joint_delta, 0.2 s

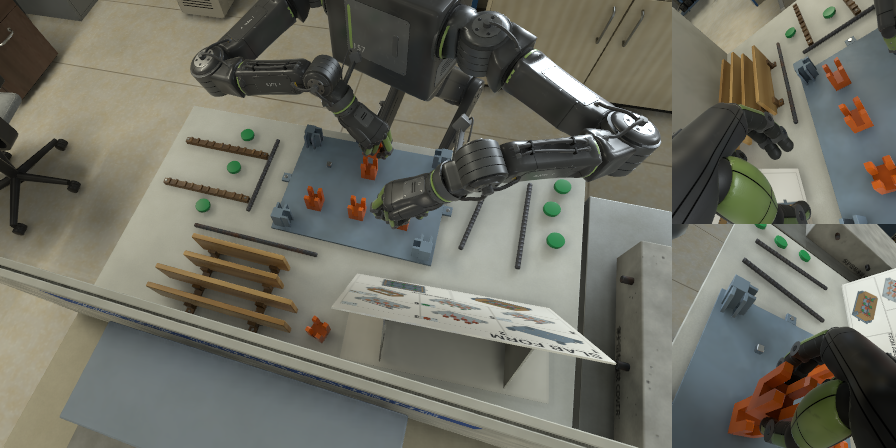R joints 76 16 -78 126 76 -68 12, 253 93 110, 0 0 -100, -9 100 0, 31, tips 15 22 124, 24 68 125, 6 68 125, -10 42 56, -22 41 51. L joints 81 76 -63 115 109 -72 -21, 401 264 193, 0 0 -100, -50 87 0, 49, tips 15 -15 124, 24 -79 125, 7 -79 125, -10 -40 66, -21 -39 59. Torso joints 349. Base. Camera 740 435 916, -31 -33 -89, -59 80 -9

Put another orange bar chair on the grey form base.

R496399478415499513453486t502518496i499490498m500493497r500500500l501500500 L500500500500500500501501t500500500i500499500m500500500r500500499l500500500
